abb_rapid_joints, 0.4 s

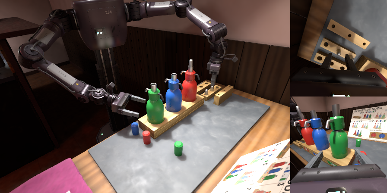R joints 69 37 -122 88 34 -3 -106, 581 0 121, 63 75 -21, 77 -64 0, 104. L joints 95 51 -124 57 -66 19 -43, 547 485 104, 0 0 -100, 62 -79 0, 42. Torso joints 784. Base. Camera 1194 -212 585, -79 31 -53, 42 91 -8
T_ROB_R: MoveAbsJ [68.6,36.8,-122.0,88.0,34.2,-2.9,-105.6], vmax, fine, tool0;
T_ROB_R: g_MoveTo 103.8;
T_ROB_L: MoveAbsJ [95.1,50.6,-124.3,56.8,-65.6,18.9,-42.6], vmax, fine, tool0;
T_ROB_L: g_MoveTo 42.4;
Set_torso [784.1];
Set_base [0.0,0.0,0.0];

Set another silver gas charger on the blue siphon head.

T_ROB_L: MoveAbsJ [94.3,50.3,-124.2,56.3,-64.9,19.0,-42.5], vmax, fine, tool0;
